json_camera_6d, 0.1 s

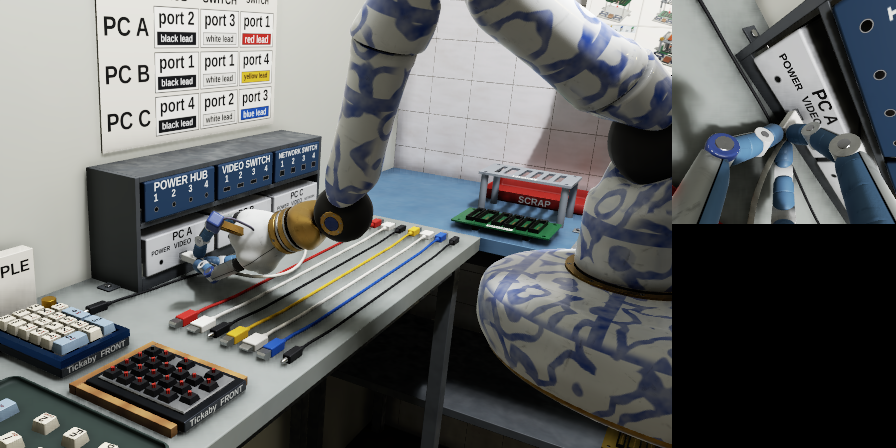R -190 51 977, -80 26 55, 26 -67 69, 5, tips 0 -10 147, 9 6 146, -10 5 148. Base. Camera 383, 6 -95 -29
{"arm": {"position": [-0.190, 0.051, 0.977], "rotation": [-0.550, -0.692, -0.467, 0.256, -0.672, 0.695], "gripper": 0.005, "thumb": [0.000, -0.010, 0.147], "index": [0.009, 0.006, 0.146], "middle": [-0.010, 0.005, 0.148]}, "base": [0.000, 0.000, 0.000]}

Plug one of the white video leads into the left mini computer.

{"arm": {"position": [-0.197, 0.048, 0.977], "rotation": [-0.544, -0.694, -0.471, 0.255, -0.672, 0.695], "gripper": 0.000, "thumb": [0.000, -0.003, 0.144], "index": [0.003, 0.002, 0.143], "middle": [0.001, -0.001, 0.142]}, "base": [0.000, 0.000, 0.000]}
